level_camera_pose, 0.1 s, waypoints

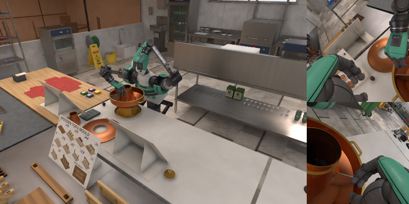R -274 754 1498, 6 100 -2, 98 -6 -19, 16, tips 15 31 124, 24 63 126, 7 62 125, -10 40 62, -22 40 56. L -116 537 1466, -1 100 0, 74 0 68, 24, tips 15 -27 125, 24 -66 125, 6 -66 125, -10 -40 66, -22 -39 60. Base. Camera 981, 0 48 88, 100 0 0
R431688625506600498598494481016t500500500i500500500m500500500r500500500l500500500 L471634616499600500574500568024t500500500i500500500m500500500r500500500l500500500 B500500500

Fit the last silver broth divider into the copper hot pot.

R425689624505600497593494464016r500500503l500500502 L471634616499600500574501567024
